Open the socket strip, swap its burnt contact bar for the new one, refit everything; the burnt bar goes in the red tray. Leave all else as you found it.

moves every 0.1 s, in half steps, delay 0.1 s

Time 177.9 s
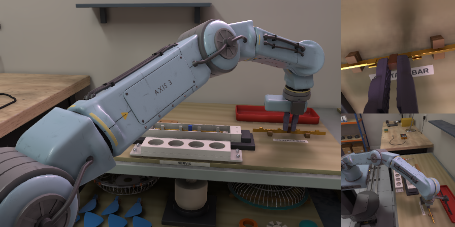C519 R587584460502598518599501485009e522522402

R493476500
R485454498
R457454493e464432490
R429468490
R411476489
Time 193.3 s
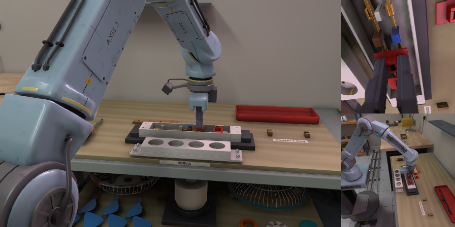C519 R523579454500600501515499599011e490484394

hold
hold
R500500500500500500510
R500500500500500500508
hold
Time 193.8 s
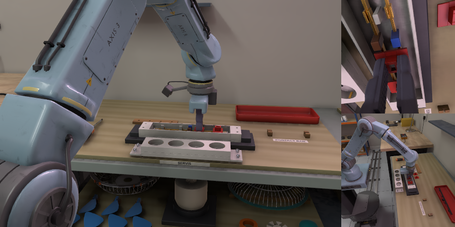C519 R523580454500600501515499599016e490484394

hold
hold
R499498502
R501494503
R499482506
R498472515
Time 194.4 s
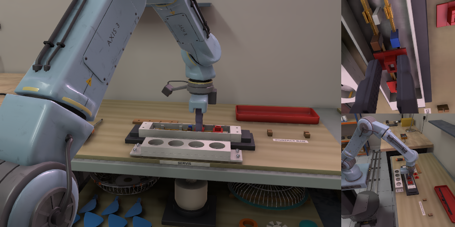C519 R523579454500600501515499599020e490484394

R492478544
R487496573e502538540
R485518584e504554551
R487530573
R492536544500500500500
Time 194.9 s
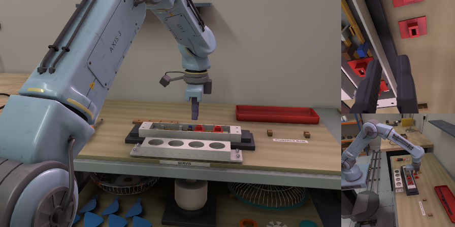C519 R520577470500600501515499599020e490494404

R497536517
R501522503
hold
hold
hold
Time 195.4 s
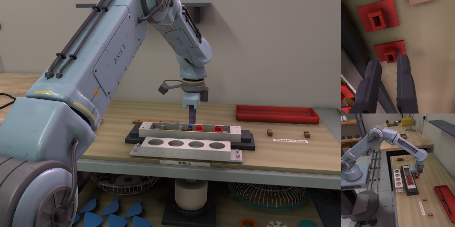C519 R519583474500600501515499599020e490497407

hold
R500508500500502500500
R500518500
R499520497
R499516497
R499510497
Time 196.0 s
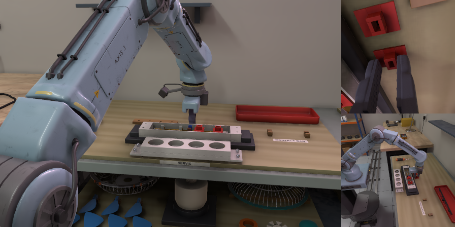C519 R519587474500600501516499599020e490499408

hold
hold
R500500500500500500480
hold
hold
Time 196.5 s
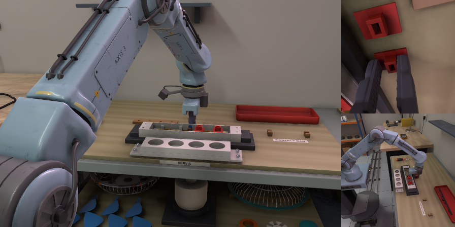C519 R519587474500600501516499599013e490499408

hold
hold
hold
R500498500
R501482498
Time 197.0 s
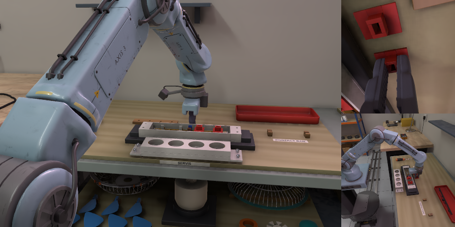C519 R519587474500600501516499599011e490499408

R499462495
R488446477
R477440456
R468460437500498500500
R465486430
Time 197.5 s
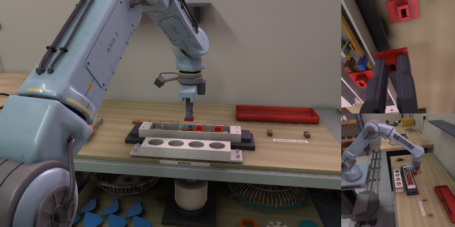C519 R515575465500600501515499599011e486486399

R471502443
R484508465
R493510484
hold
hold
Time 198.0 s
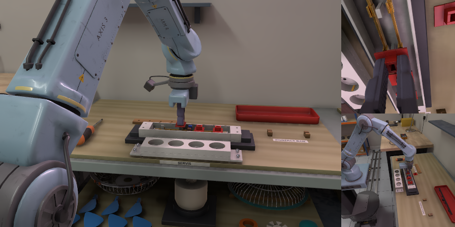C519 R510576456500600501515499599011e483481393

R500500500
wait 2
R500502500
R500504500
R500506500
R500508500
R500512500
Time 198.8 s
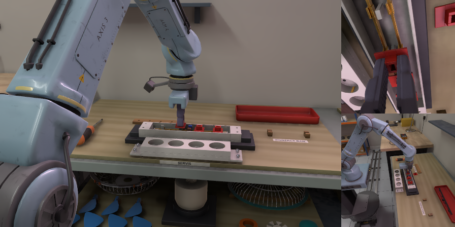C519 R510577456500600501515499599011e483481394

R500514500
R500510500
R500504500
hold
hold
R500500500500500500510
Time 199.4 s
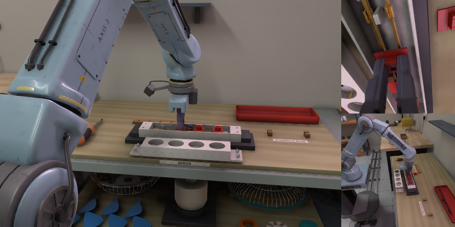C519 R510580456500600501515499599011e484482395

R500500500500500500508
hold
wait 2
R499498502
R500488504
R500474507
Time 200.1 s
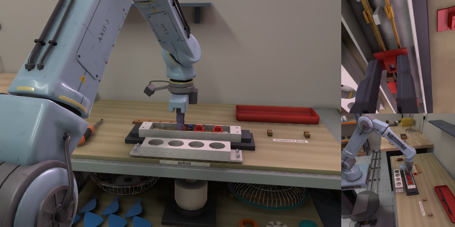C519 R510579456500600501515499599020e483482395

R498474527
R492486560
R490506583
R490524583e507558555
R494536557
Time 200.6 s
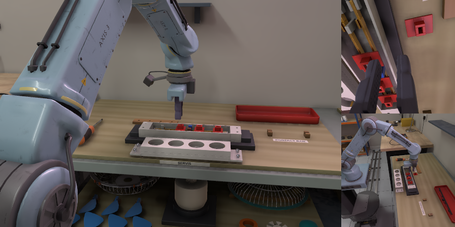C519 R509576470500600500515500599020e483490403

R497538528
R499528509
R499514502
hold
hold
